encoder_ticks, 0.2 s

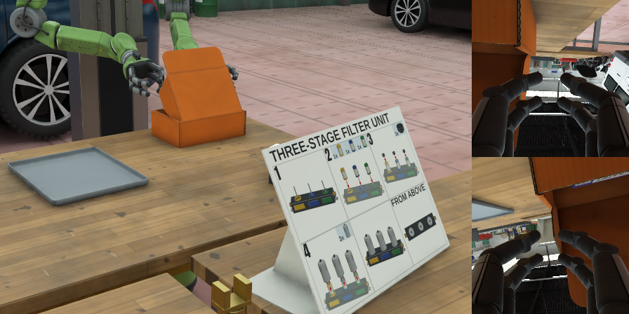R joints -51 -45 19 109 -55 -66 24, 403 -114 152, 94 -9 -32, 15 98 16, 22, tips 18 -20 147, 18 18 146, -18 18 146, -18 -18 146. L joints -26 -45 10 110 -78 -31 13, 413 161 135, 97 3 -26, -4 100 -3, 22, tips 18 20 147, 18 -18 147, -18 -19 147, -18 18 146. Torso joints 795. Base. Camera 2052 -1069 602, -75 58 -33, 60 80 3
1468,1534,2262,3289,1424,1301,2320,22,18,-20,147,18,18,146,-18,18,146,-18,-18,146,1751,1541,2158,3300,1157,1694,2195,22,18,20,147,18,-18,147,-18,-19,147,-18,18,146,795,0,0,2048

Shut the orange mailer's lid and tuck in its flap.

1430,1515,2318,3352,1603,1133,2360,22,18,-19,147,18,19,147,-18,18,146,-18,-19,146,1804,1517,2260,3304,1427,1599,2024,53,18,37,147,18,-37,147,-18,-38,147,-18,37,146,795,0,0,2048
